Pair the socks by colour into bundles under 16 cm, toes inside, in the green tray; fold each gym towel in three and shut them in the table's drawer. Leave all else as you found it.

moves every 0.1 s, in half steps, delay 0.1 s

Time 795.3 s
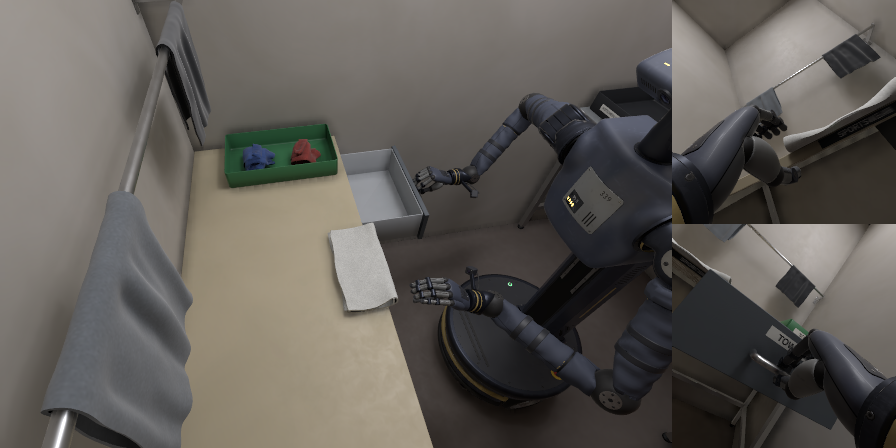C550 R578732489420557484444418489003t515533624i520551626m505552624r488553622l472549609e676668529 L554707365403526497525597505063t515492624i521415626m504414625r487414622l473412609e658711305

Ri497483491
hold
R504498503
R510498503i496484492l500499500
R518498504
R520498505
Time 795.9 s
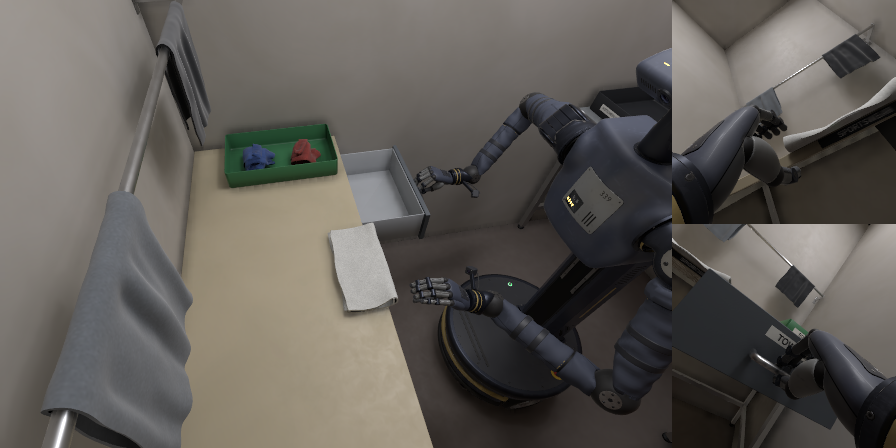C550 R579732489420557484444418489003t516533624i523550625m505552624r488552622l473549609e677667529 L554707365403526497526597505063t515492624i521415626m504414625r487414622l473412609e658711305

R518498504
R512498504
hold
hold
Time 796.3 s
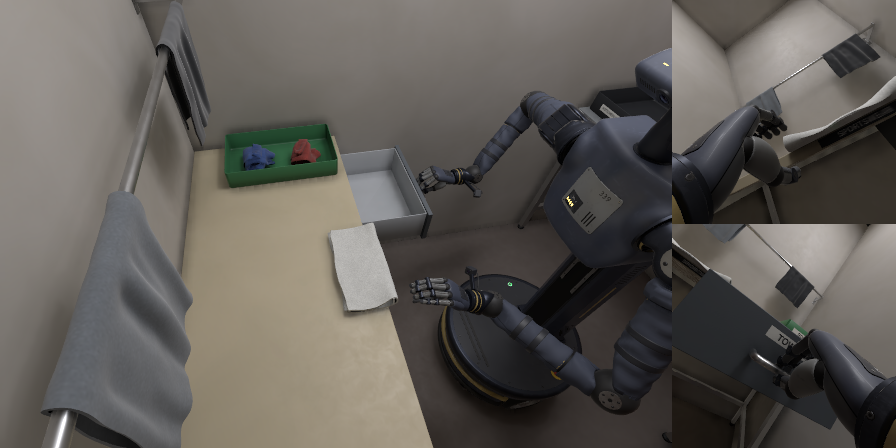C550 R581732490420557484444418489003t516533624i523551625m505552624r488553622l472549609e677666529 L554707365403526497526597505063t515492624i521415626m504414625r487414622l473412609e658711305

R508498503t502534484r501492496l501498499
R504498503
R500498502
R498498502
R498500502
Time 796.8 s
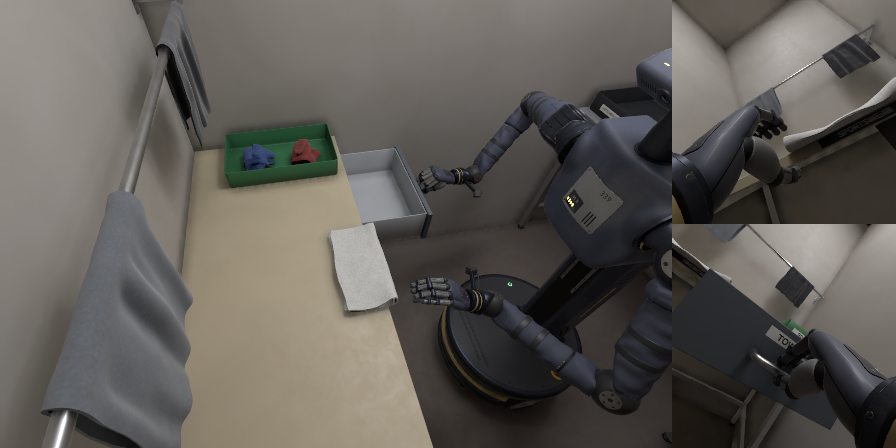C550 R581732490420557484444418488003t516533624i523550625m505552624r487552622l472549609e677666529 L554707365403526497525597505063t515492624i521415626m504414625r487414622l473412609e658711305

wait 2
Rt501518494i498492497m500496498r501496498l501499500
Rt500499500i500499500m500499500r500499500l500501500
Rt500499500i500501500m500502500r500502500l500502500
R500500502t500498500i501504500m500503500r500503500l499504500
